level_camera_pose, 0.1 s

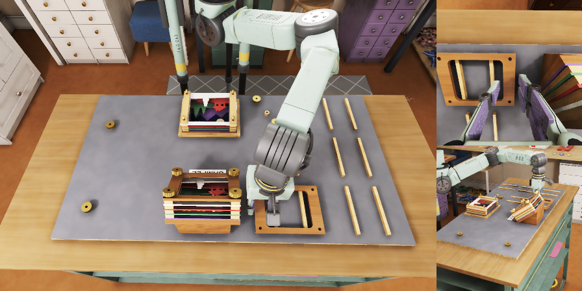R 90 592 206, 0 100 0, -100 0 2, 36. Base. Camera 1508, -2 85 53, 100 2 0
R523648302500600500400500502036 B500500500

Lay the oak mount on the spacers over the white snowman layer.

R522651302
